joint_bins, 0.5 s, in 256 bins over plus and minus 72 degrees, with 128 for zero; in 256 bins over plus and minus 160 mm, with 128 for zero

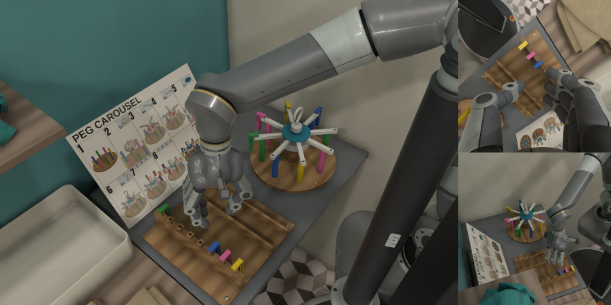R joints -42 13 48 113 -22 67 -39, 66 460 184, -11 3 -99, -38 92 6, 38, tips 0 -32 176, 30 29 178, 0 29 178, -30 29 178. Torso joints 678. Base. Camera -388 292 847, 68 20 -71, 24 -97 -4

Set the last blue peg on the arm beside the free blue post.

133 140 141 137 123 105 83 64 128 128 128 128 128 128 128 128 128 128 128 128 128 128 128 128
